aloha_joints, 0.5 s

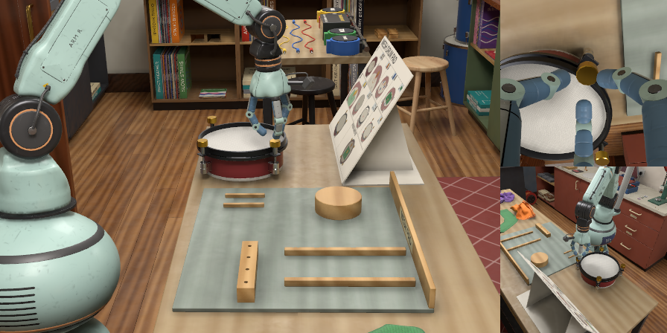R joints 62 27 92 10 53 154, 247 -478 979, 3 -5 -100, -75 66 -6, 31, tips 0 -23 146, 20 12 146, -20 12 146. Torso joints 249. Base. Camera -1341 -509 1538, 92 5 -38, 4 -100 -3
[1.082, 0.477, 1.608, 0.175, 0.928, 2.696, 0.22, 0.000, -0.023, 0.146, 0.020, 0.012, 0.146, -0.020, 0.012, 0.146, 0.249, 0.000, 0.000, 0.000]

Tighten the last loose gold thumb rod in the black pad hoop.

[0.955, 0.279, 1.913, 0.231, 0.524, 2.541, 0.22, 0.000, -0.023, 0.146, 0.020, 0.012, 0.147, -0.021, 0.012, 0.147, 0.249, 0.000, 0.000, 0.000]
